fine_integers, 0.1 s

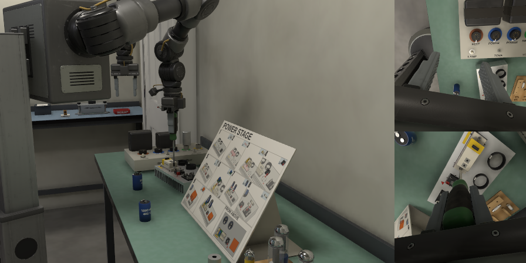R 455 -27 203, 0 0 -100, 83 56 0, 29. L 438 271 311, 0 0 -100, 82 -57 0, 60. Base. Camera -441 -1248 490, 63 76 -19, 77 -64 -1
45510,-2745,20275,14677,27768,60,2885,43807,27134,31146,-27848,-14538,-32,6025,0,0,0

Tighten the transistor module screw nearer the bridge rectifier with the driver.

45527,-2726,19760,15159,27508,57,35,43814,27126,31143,-27847,-14538,-33,6025,-12,0,-4
